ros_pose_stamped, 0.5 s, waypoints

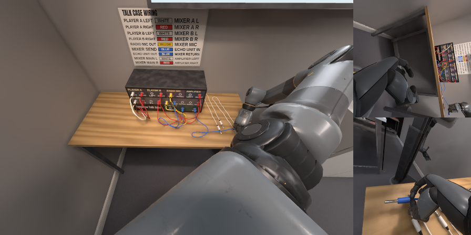R 187 -572 839, -21 -4 -98, -20 98 0, 0, tips 16 37 107, 24 52 109, 6 44 64, -14 43 57. L 84 143 738, 21 -96 20, -87 -9 49, 12, tips 17 -26 108, 26 -66 109, 6 -44 75, -13 -40 67. Base. Head -35 52. Camera 111 -45 1443, 50 -35 -79, -58 -82 0
right_pose: {position: {x: 0.1872, y: -0.5720, z: 0.8389}, orientation: {x: 0.098, y: -0.989, z: 0.012, w: 0.107}}
right_gripper: {position: 0.0000}
right_thumb: {thumb_x: 0.0160, thumb_y: 0.0367, thumb_z: 0.1073}
right_index: {index_x: 0.0244, index_y: 0.0518, index_z: 0.1086}
right_middle: {middle_x: 0.0056, middle_y: 0.0445, middle_z: 0.0639}
right_ring: {ring_x: -0.0136, ring_y: 0.0431, ring_z: 0.0567}
left_pose: {position: {x: 0.0839, y: 0.1433, z: 0.7378}, orientation: {x: 0.580, y: -0.256, z: 0.458, w: 0.623}}
left_gripper: {position: 0.0121}
left_thumb: {thumb_x: 0.0174, thumb_y: -0.0262, thumb_z: 0.1076}
left_index: {index_x: 0.0257, index_y: -0.0660, index_z: 0.1087}
left_middle: {middle_x: 0.0056, middle_y: -0.0437, middle_z: 0.0750}
left_ring: {ring_x: -0.0131, ring_y: -0.0404, ring_z: 0.0667}
base: {forward: 0.0000, left: 0.0000, turn_left: 0.000}
head: {pan: -0.616, tilt: 0.909}

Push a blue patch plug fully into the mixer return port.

right_pose: {position: {x: 0.2702, y: -0.4879, z: 0.9776}, orientation: {x: 0.383, y: -0.917, z: 0.043, w: 0.102}}
right_thumb: {thumb_x: 0.0192, thumb_y: 0.0477, thumb_z: 0.1025}
right_index: {index_x: 0.0235, index_y: 0.0419, index_z: 0.1024}
right_middle: {middle_x: 0.0056, middle_y: 0.0446, middle_z: 0.0640}
right_ring: {ring_x: -0.0135, ring_y: 0.0432, ring_z: 0.0565}
left_pose: {position: {x: 0.0840, y: 0.1440, z: 0.7376}, orientation: {x: 0.580, y: -0.256, z: 0.458, w: 0.623}}
left_gripper: {position: 0.0124}
left_thumb: {thumb_x: 0.0174, thumb_y: -0.0260, thumb_z: 0.1072}
left_index: {index_x: 0.0262, index_y: -0.0668, index_z: 0.1087}
left_ring: {ring_x: -0.0131, ring_y: -0.0404, ring_z: 0.0666}
